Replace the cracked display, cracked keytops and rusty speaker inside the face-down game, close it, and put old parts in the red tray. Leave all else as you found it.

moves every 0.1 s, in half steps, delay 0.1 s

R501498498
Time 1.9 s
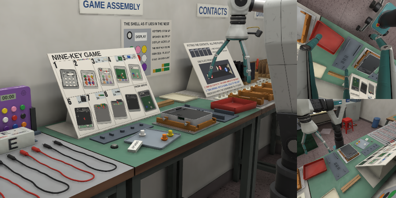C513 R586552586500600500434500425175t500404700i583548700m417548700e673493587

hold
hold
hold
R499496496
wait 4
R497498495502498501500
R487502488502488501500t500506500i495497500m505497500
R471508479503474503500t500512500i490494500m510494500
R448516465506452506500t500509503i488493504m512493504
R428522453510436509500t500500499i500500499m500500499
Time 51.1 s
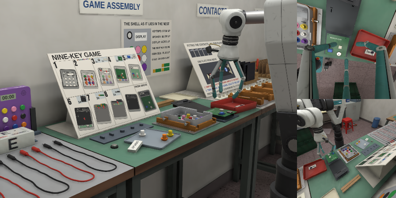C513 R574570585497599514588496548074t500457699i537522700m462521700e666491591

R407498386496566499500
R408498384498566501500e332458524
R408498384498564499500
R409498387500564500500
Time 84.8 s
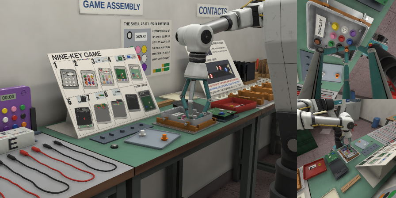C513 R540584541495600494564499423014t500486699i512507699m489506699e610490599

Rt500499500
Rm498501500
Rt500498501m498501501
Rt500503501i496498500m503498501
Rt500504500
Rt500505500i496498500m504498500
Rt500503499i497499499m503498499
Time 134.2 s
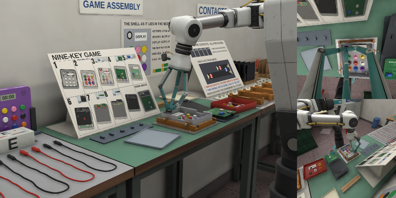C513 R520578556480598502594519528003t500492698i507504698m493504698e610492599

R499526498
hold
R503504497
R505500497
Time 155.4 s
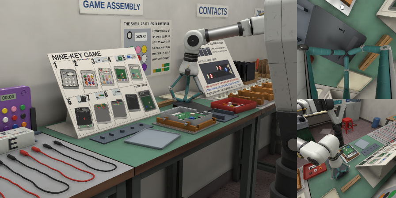C513 R539590611490599506425489565010t500489668i510506667m490506667e633497600

Rt500502498i499499499m501499499
Rt500506496i495497497m505497497
Rt500510495i492495495m510495495
Rt500511494i489493494m512493494
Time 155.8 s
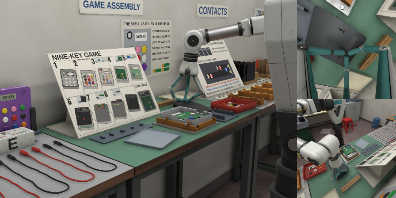C513 R539590610490599506425489565007t500489667i507506666m493506666e633497600

Rm509493494
Rm507493495
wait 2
R499488498
R499474496
R496454486
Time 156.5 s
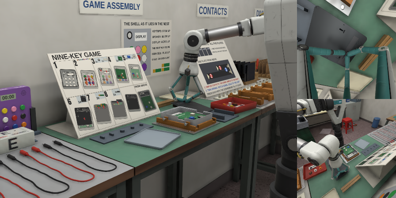C513 R539589611490599506425489565005t500489667i505506666m495506666e633497600

R494442471499500498500
R484446435496500493500
R477460403495500490500
R470478378493500488500e445484502
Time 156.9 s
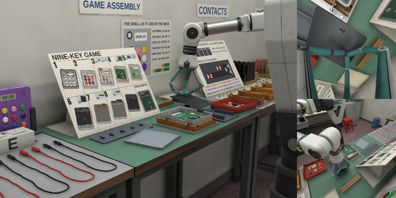C513 R537581602493600504425492565005t500489667i505506666m495506665e630494600

R469488367493500489500
R470494365493498489500
R470496365493498489500
R473498377495498490500
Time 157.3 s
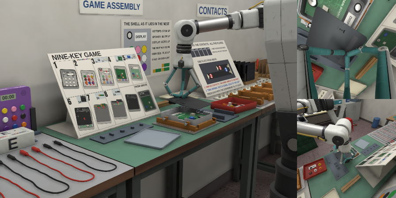C513 R532580580499600500424499565005t500489667i505506666m495506665e618492600

R476496392494500492500
R483498418495500494500
R488498444497500497500e466498494
R495498469
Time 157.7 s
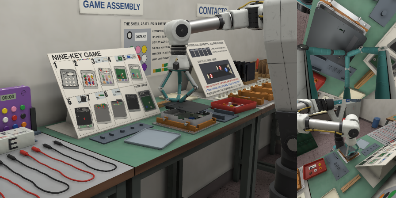C513 R529580565503600498424503565005t500489667i505506666m495506665e608492599

R498496485498500499500
hold
hold
hold
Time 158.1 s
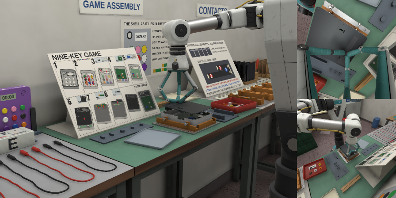C513 R529580563503600497424504565005t500489667i505506666m495506665e607492599

R501506498498500499500
R501514498496500501500
R501520498
R501522498
R501520498
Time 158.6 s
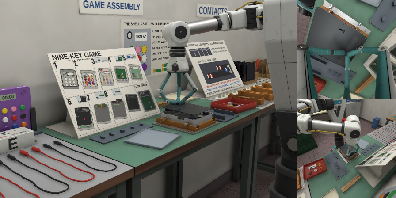C513 R529582563503600495424505565005t500489667i505506666m495506665e608493599

R499516498
R499512498499500498500
R501510498
R501508498
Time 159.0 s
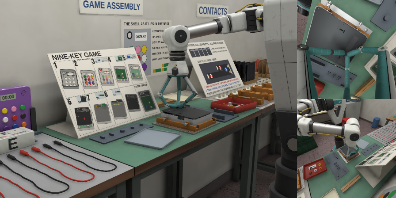C513 R529585563503600495424506565005t500489667i505506666m495506665e607495599

R501506498499500498500
hold
hold
hold
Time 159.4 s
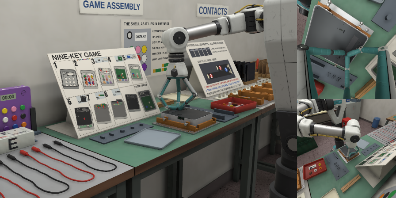C513 R529586563505600494424507565005t500489667i505506666m495506665e607496599

Ri494493495
Rt500507496i497495497m503495497
Rt500500498i504499500m496499500
Rt500495500i509502502m491502502
R501500496t500495501i510503503m490503503
Rt500496501i509503503m492503503
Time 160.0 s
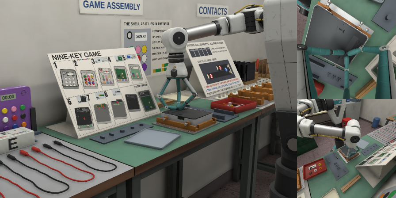C513 R529586563505600494424508565015t500485667i511507666m489507666e607496599

R501498498i507503502m494502502
R501490498m495502502
R501480498i504502502m496502502
R501470498m498501502
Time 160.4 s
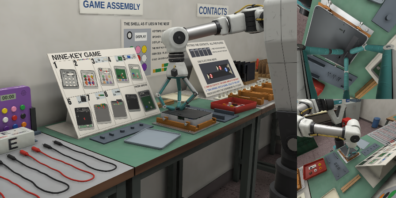C513 R529586563505600494424508565024t500484667i517509668m483509667e607496599

R499466498i498499500m501500500
R501474498i497499499m503499499
Ri497499499
hold
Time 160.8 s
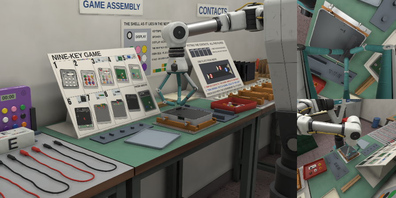C513 R529581563505600494424508565022t500483667i515509667m485509668e607494599

hold
hold
R505498489t500505500i496497500m504498500
R512498481503500503500
R519498470505500504500t500505500i496498500m504498500
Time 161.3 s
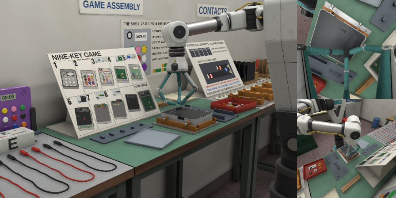C513 R530581562504600494424507565014t500488667i512506667m488507667e608494599

R523498465507500504500t500505500i496498500m504497500
R526498462507500504500t500505500i496498500m504497500
R528498463507500504500t500505500i496498500m504498500e512490502
R525498466505500504500t500505500i496498500m504498500
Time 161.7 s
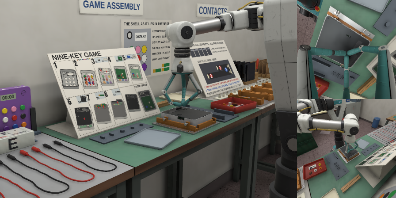C513 R533581558502600498424503565003t500493667i507504667m492504667e609493599

R519498472503500503500i496498500m504498500
R510508482t500501500i499499500m501499500
R505518491t500503498i497497498m504498498
R504526495i496497497
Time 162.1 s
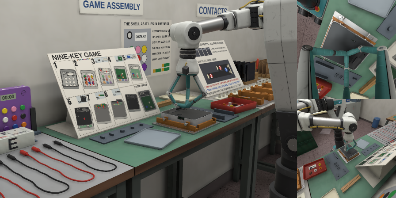C513 R536582554500600500424500565000t500495668i506504668m494504668e610492599

R501526496t500504498
R501522498
R501518498
R501516498t500503498
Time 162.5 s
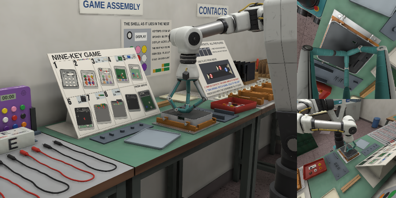C513 R536586554500600500424500565000t500496667i505503668m495504668e609494599

R501520498t500506497i493495496m507495496
R501524498t500509495i489493493m511493493
R501526498i488493493m512492493
R500526500
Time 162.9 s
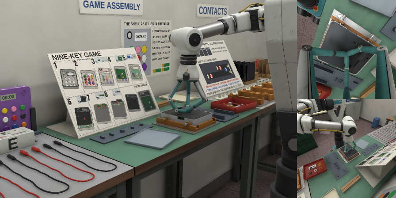C513 R536587554500600500424500565000t500497665i505503666m495504666e610495599

hold
hold
R501514498i489494495m511493495
R501502498t500501499i495498498m505497498
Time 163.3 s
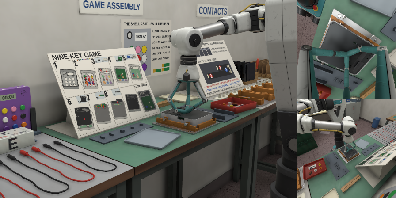C513 R536587554499600500424500565000t500497665i505503665m495504665e609495599

R501490498t500487502i508505501m492504501
R501476498t500481503i516510502m484509502
R501456496t500480503i517510502m483509502
R501438496t500488501
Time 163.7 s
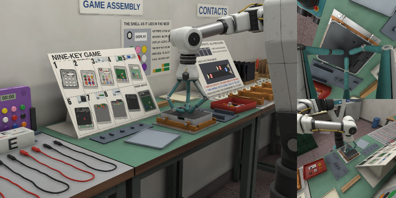C513 R536586554500600499424501565026t500481667i517510667m483510667e610495599

R501428498t500495500e513464500
R499420498t500499500e513462500
R499418498e509458497
R499418496
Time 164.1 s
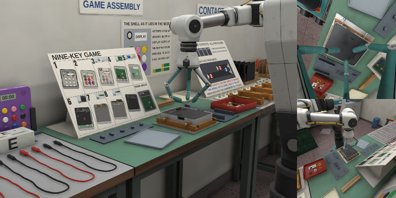C513 R536574554500600500424500565041t500473668i523513667m477513667e611489599

R501432496
R501450496
R501472498
hold
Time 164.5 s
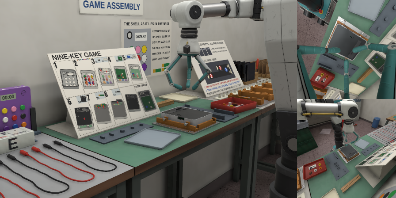C513 R536563554500600500424500565040t500473668i523513667m477513667e612483599

hold
hold
hold
hold
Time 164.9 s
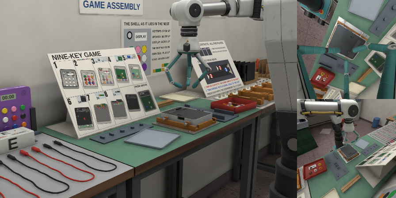C513 R536562554500600499424500565040t500473668i523513667m477513667e612483599

hold
hold
hold
hold
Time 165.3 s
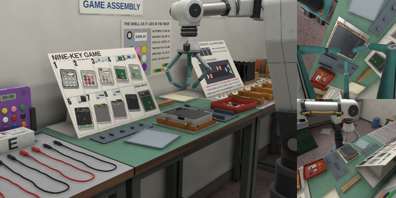C513 R536562554500600500424500565040t500473668i523513667m477513667e612483599

done
